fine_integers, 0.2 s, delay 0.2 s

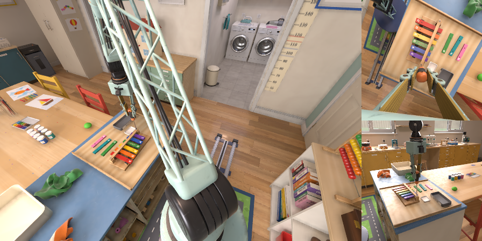R 653 -380 1008, 0 0 -100, 96 29 0, 32. Camera 16 137 1648, 32 -65 -69, -90 -44 0
65277,-38007,100796,18674,25230,45,3208

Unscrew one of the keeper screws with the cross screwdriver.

65179,-38070,100597,9777,29894,-5,37
